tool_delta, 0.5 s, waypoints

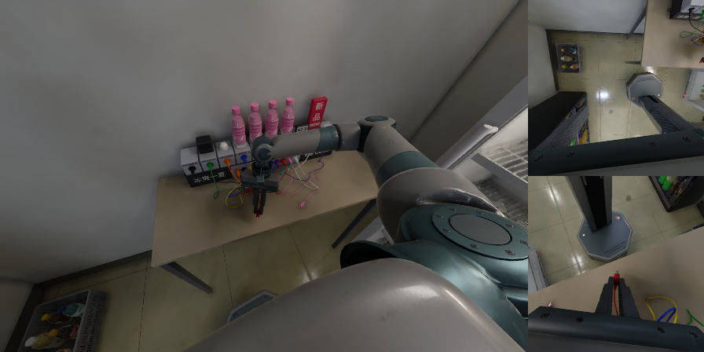R -19 618 345, -7 95 -31, -98 0 21, 12. L -582 180 23, 9 99 -9, 88 -3 47, 128. Base. Head -27 50. Camera 685, 0 76 64, 100 0 0

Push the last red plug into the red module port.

R480459414467501599488 L500500500500500500500 B500500500
